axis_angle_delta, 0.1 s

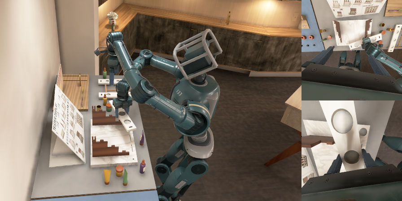R 437 -52 104, 0 0 -100, -84 -54 0, 58. L 467 82 451, 0 0 -100, 0 -100 0, 110. Base. Camera 231 1291 1188, 2 -82 -58, -99 -10 10

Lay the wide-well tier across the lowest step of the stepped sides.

right position: -1.1 5.4 0.2; rotation: 0.00 0.00 -1.00 9.0; gripper: 4.8
left position: 0.0 0.0 0.0
base: 0.0 0.0 0.0
